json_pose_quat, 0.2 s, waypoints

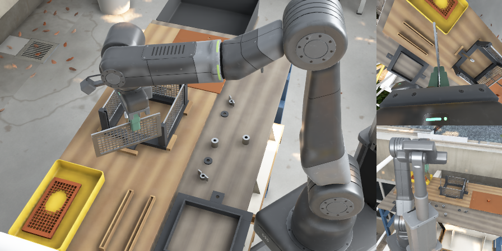R 374 -352 1080, 0 1 -100, -16 -99 -1, 3. Camera 689 357 1894, -37 -57 -73, -83 55 -1
{"arm": {"position": [0.374, -0.352, 1.080], "rotation": [0.003, -0.997, 0.083, 0.000], "gripper": 0.003}}

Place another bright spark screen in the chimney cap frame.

{"arm": {"position": [0.357, -0.382, 1.086], "rotation": [-0.001, -0.987, 0.160, 0.002], "gripper": 0.000}}
